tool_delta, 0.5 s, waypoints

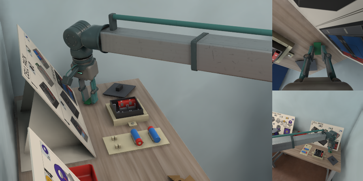R -177 642 1301, 5 99 14, -89 -2 45, 22. Camera 662, -2 43 90, 100 4 0

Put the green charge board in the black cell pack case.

R498500489500500497491
